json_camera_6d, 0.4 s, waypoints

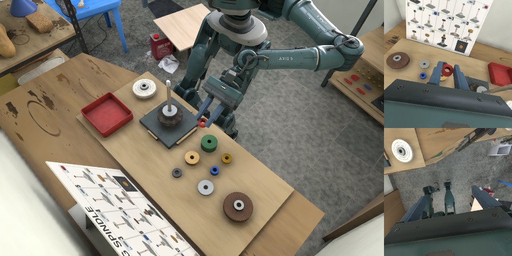R -213 -476 1038, -3 56 83, -75 -56 35, 110. L 34 -23 827, -57 82 4, -76 -55 35, 27. Base. Camera 857, 3 -56 -83
{"right": {"position": [-0.213, -0.476, 1.038], "rotation": [-0.658, 0.613, -0.438, -0.753, -0.555, 0.354], "gripper": 0.110}, "left": {"position": [0.034, -0.023, 0.827], "rotation": [-0.306, -0.174, -0.936, -0.759, -0.549, 0.350], "gripper": 0.027}, "base": [0.000, 0.000, 0.000]}

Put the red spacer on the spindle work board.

{"right": {"position": [-0.213, -0.476, 1.038], "rotation": [-0.658, 0.613, -0.438, -0.753, -0.556, 0.353], "gripper": 0.110}, "left": {"position": [0.113, 0.105, 0.860], "rotation": [-0.256, -0.142, -0.956, -0.833, -0.470, 0.293], "gripper": 0.019}, "base": [0.000, 0.000, 0.000]}
